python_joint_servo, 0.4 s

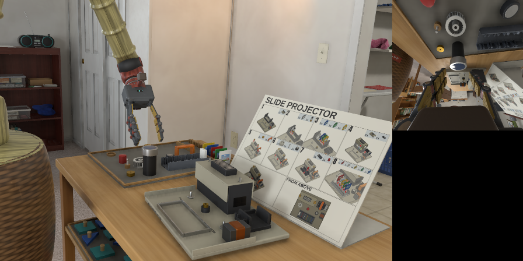R joints -20 20 41 85 -39 69 -30, 509 3 128, -18 -69 -70, 97 -25 -1, 62. Torso joints 273. Base. Camera -126 -936 435, 64 73 -24, 76 -65 5
arm.servo_j([-0.349, 0.352, 0.714, 1.481, -0.674, 1.203, -0.517])
arm.gripper.move(0.062)
torso.move(0.273)
base.move(0.000, 0.000, 0.000)

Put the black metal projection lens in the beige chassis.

arm.servo_j([-0.341, 0.389, 0.712, 1.455, -0.663, 1.207, -0.507])
